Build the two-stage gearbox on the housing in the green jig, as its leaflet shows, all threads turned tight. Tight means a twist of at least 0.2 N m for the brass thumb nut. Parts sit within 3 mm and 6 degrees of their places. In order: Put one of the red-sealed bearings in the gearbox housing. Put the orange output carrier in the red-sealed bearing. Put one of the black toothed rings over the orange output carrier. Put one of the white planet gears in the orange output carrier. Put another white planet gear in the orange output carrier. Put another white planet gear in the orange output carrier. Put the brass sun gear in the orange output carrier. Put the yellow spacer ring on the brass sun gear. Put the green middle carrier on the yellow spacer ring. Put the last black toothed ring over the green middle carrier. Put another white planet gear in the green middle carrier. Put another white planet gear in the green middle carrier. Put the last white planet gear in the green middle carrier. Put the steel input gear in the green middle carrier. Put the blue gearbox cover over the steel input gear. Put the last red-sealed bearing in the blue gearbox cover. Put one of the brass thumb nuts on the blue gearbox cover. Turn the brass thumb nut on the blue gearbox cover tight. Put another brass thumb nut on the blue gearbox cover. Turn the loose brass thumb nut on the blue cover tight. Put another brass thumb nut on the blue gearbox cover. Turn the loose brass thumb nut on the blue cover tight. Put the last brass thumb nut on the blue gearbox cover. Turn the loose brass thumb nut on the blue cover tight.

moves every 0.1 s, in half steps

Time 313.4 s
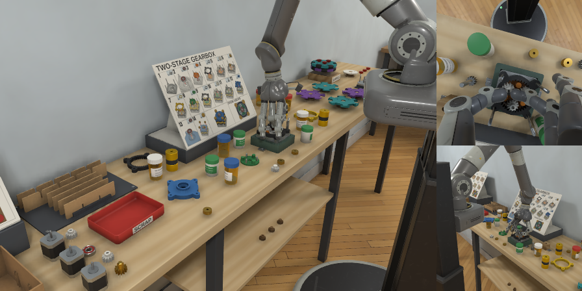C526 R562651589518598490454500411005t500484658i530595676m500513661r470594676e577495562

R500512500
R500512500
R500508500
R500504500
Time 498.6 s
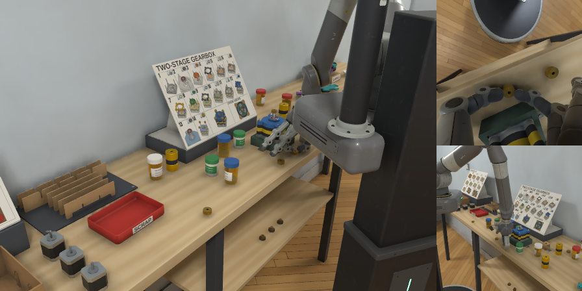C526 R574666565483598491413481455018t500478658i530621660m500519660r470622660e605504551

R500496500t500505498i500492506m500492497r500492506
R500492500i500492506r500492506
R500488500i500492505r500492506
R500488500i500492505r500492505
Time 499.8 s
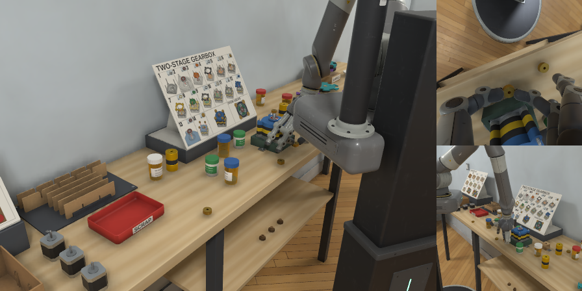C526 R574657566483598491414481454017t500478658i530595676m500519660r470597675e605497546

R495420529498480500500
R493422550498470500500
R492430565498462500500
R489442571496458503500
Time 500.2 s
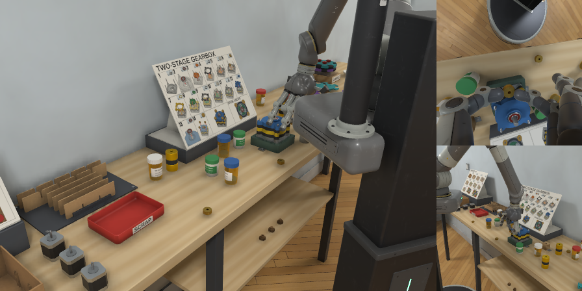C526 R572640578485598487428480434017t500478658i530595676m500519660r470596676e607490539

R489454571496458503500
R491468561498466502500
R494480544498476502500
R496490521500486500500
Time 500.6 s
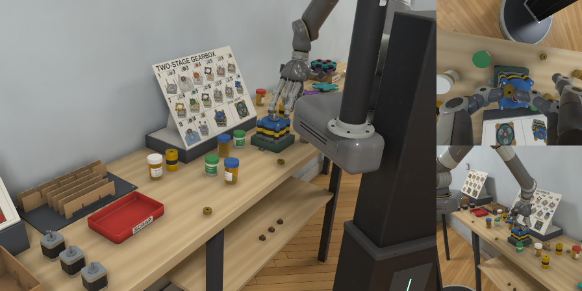C526 R570634589487598482445478419017t500478658i530595676m500519660r470596676e608493542

R499496506500496500500
hold
hold
hold
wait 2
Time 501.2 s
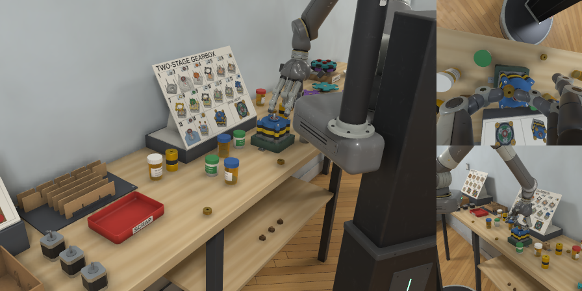C526 R570634589487598482446478419017t500478658i530595676m500519660r470596676e608493542

R500502500
R500508500
R500512500502500500500
R500512500
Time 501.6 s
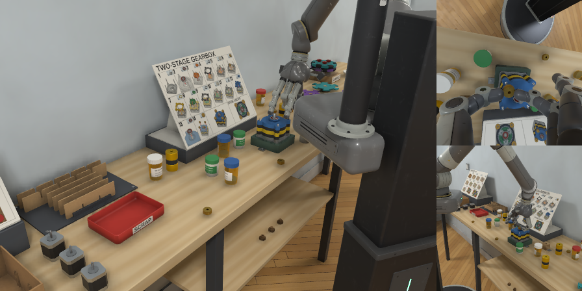C526 R570636589488598482446479419017t500478658i530595676m500519660r470596676e608494543

R500510500
R500510500
R500510500
R500510500
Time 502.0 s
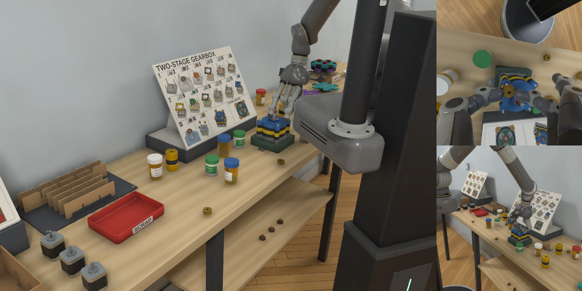C526 R570638589488598482446479419017t500478658i530595676m500519660r470596676e608495544

R500510500
R500510500
R498512500
R498512500m500491495r500499500
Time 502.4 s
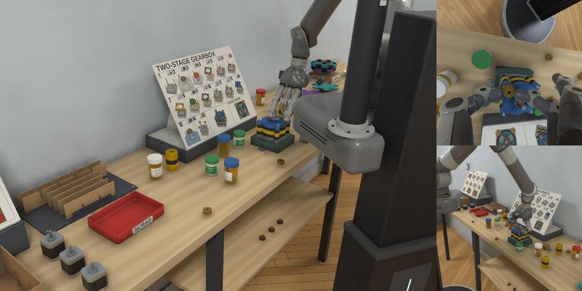C526 R570641589488598482446478419017t500478658i530595676m500519660r470596676e608497545

R500510500
R502508500
hold
R500500500
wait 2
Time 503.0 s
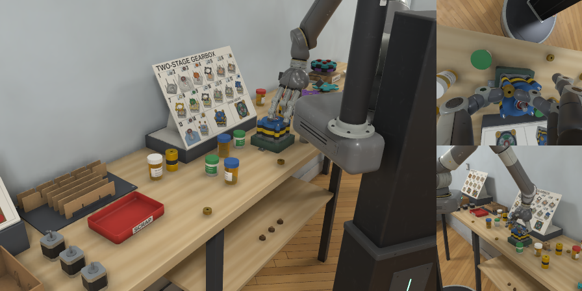C526 R570642589488598483446479419017t500478658i530595676m500519660r470595676e607497546

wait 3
R502500500
hold
hold
R502500500500512500500m500489494
R502500500500526500500
R502500500500546500500t500505499m500488494
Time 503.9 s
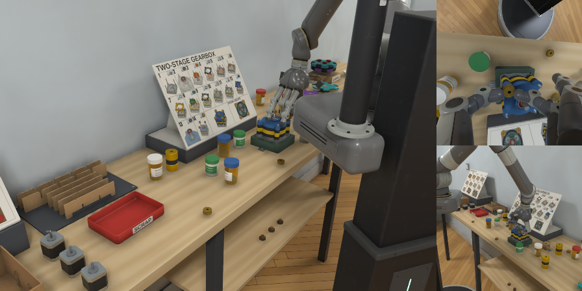C526 R570642589485598485435479427017t500478658i530595676m500519660r470595676e608497545

R502500498500566500500
R502500498500586500500t500505498
R502502498498600500500
R502502498498604502500
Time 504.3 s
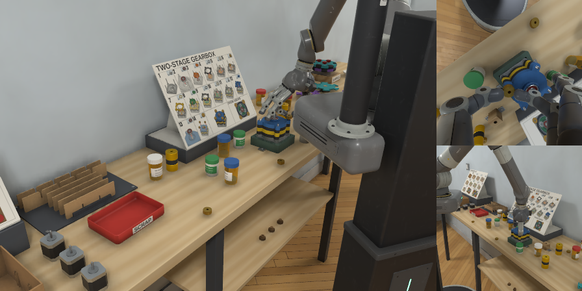C526 R570642589479598497404479485017t500478658i530595676m500519660r470595676e606492542

R502502498500606502500
R499500496500606500500
R499500496500604500500
R500502498500600500500
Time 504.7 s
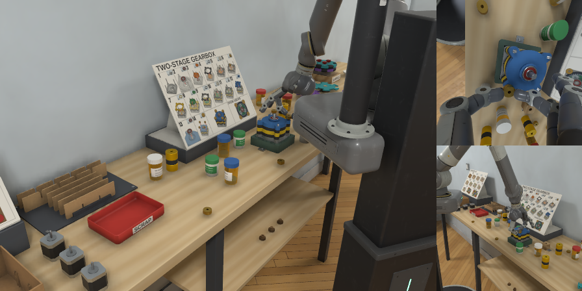C526 R570642589483598514422478559017t500478658i530595676m500519660r470595676e597487536

R500502498498594500500
R500500498498584500500
R500500498500574500500
R498500498500570500500
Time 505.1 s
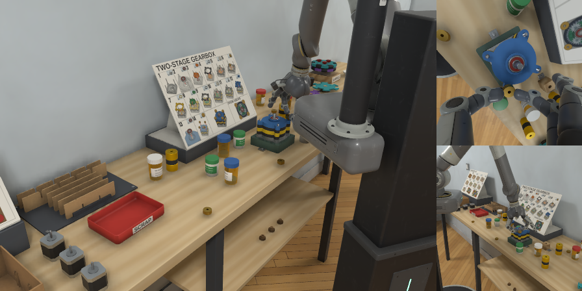C526 R570642589494598521473478594017t500478658i530595676m500519660r470595676e580485532

R498500498500570500500
R498500500500570500500e410514474
R498502500500568498500e410520474
R498502500500570498500
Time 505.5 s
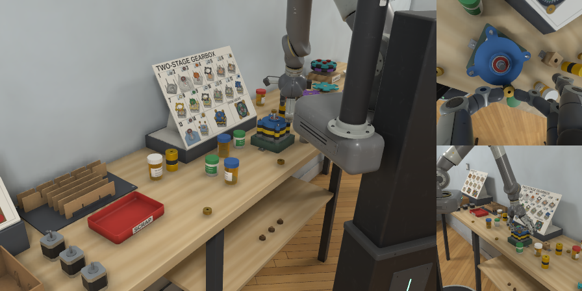C526 R570642589504598521519479596017t500478658i530595676m500518660r470595676e561488526

R498502500500572500500
R498502500502572500500
R498502500502568498500
R496502501500558498500
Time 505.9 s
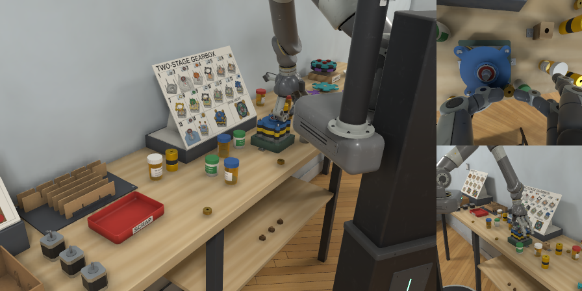C526 R570642589516598515570479568017t500478658i530595676m500518660r470595676e541497520

R498500500500534500500
R498500500500512500500
hold
hold
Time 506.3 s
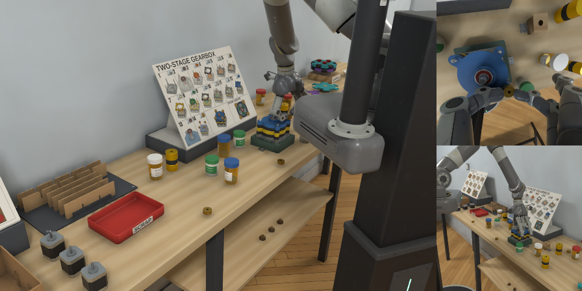C526 R570642589517598513577479560017t500478658i530595676m500518660r470595676e536500518

hold
hold
R500502500500498500500t500503499m500493496
R500502498500494500500t500501500m500499500
R500502498500484500500t500499500m500501500
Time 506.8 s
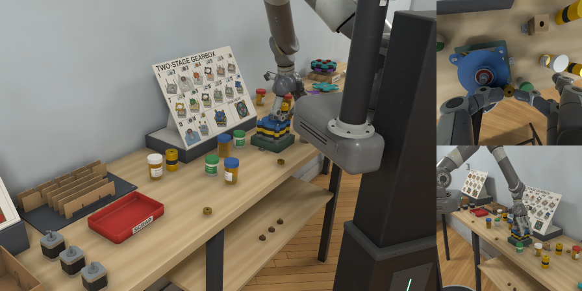C526 R570642589516598514575479563017t500478658i530595676m500519661r470595676e537500518

R500502500500472500500t500497500m500503500
R502500500500452500500t500496500m500503500
R502500500500432500500
R504498499502426500500t500499500i500502499m500502500r500502499
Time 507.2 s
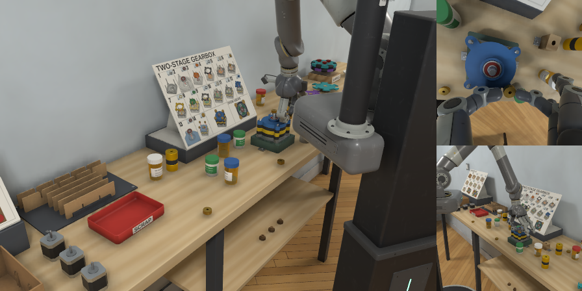C526 R570642589511598518549479585023t500475658i530595676m500522661r470595676e548493522

R502498502502428500500i500515492r500514493
R502498500500432500500i500519489r500517491
R502500500500434502500i500521486r500520488
R502500502500434502500i500516489r500515489
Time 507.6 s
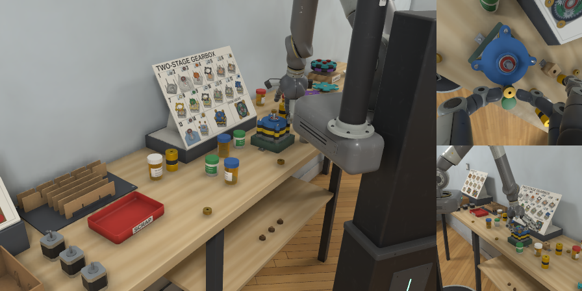C526 R570642589499597523492477597024t500475658i530616664m500523661r470615665e569486529

R502498502500434502500i500511492r500512491
R500498500498434502500i500506495r500507494
R502500500498432502500
R502500502498426502500i500502498e579506520
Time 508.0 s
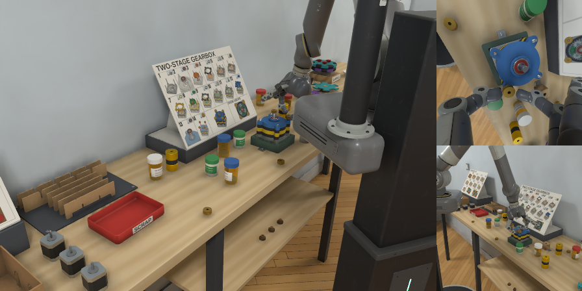C526 R570642589487597519443477579024t500475658i530622660m500523661r470621660e588485534

R502500502500420502500r500504496
R500502500500410502500r500505496
R502502500498398502500
R502500502498390502500
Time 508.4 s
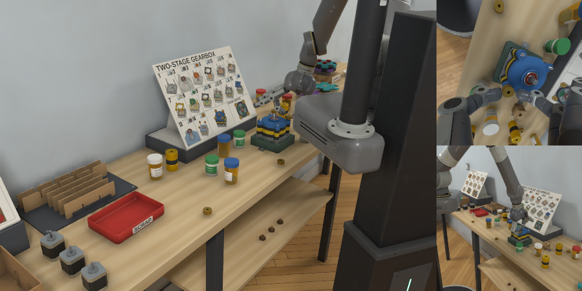C526 R570641589477597506405477520024t500475658i530623659m500523661r470624657e604489538

R500502502498388502500r500501499
R500502500498388500500
R500502500498388500500e520538531
R500502500498388500500
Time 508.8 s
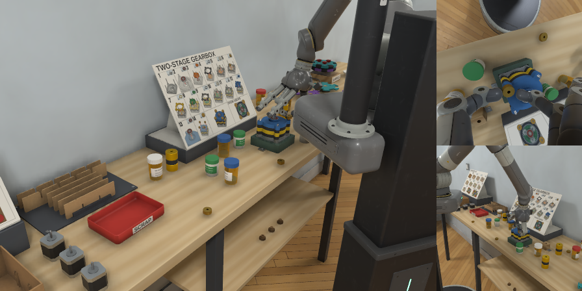C526 R570641589481597486424476439024t500475658i530623659m500523661r470625657e614496544

R500502500498388498500
R500502500498388498500
R498502498498388498500
R498502498500402498500
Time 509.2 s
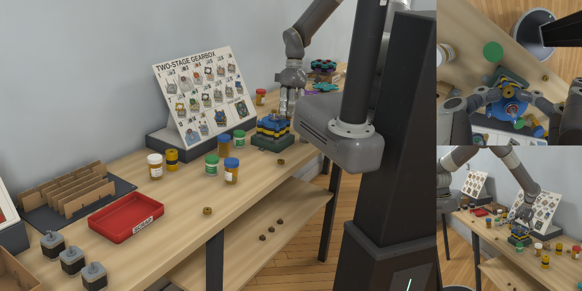C526 R570641589498597476497476403024t500475658i530623659m500523661r470625657e613503549

R498502498499424496500
R497500496499452496500e493510507
R500500498500480498500
hold
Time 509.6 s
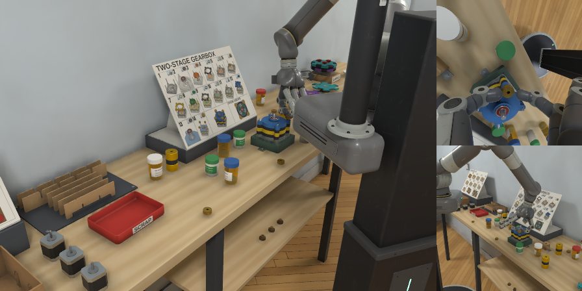C526 R570642589506597477526476406024t500475658i530623659m500523661r470625657e611505551

hold
R498500500
hold
Rt500505500i500502498m500494500
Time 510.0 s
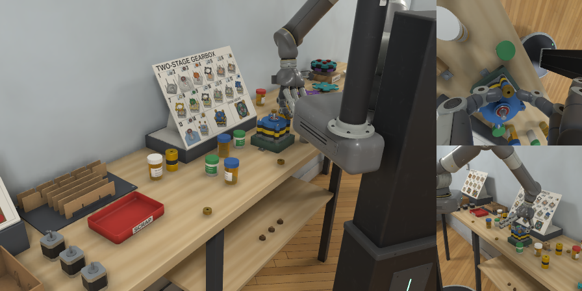C526 R570642589506597477525476406024t500475658i530623659m500523661r470625657e611505551

hold
Rt500501500m500494500
R500500498t500499499m500494499
Rt500501499i500502498m500497498r500499501
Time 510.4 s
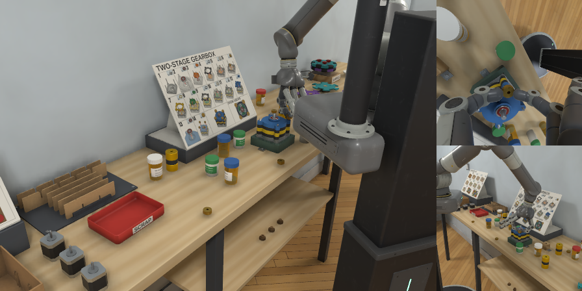C526 R570641589506597477525476406018t500476658i530622659m500517661r470625657e611505551

Rt500503498i500500499m500495497r500496503
Rt500506498i500496503m500493496r500493506
Ri500493506r500493506
R500500500500502500500t500506498i500494505m500491496r500492506
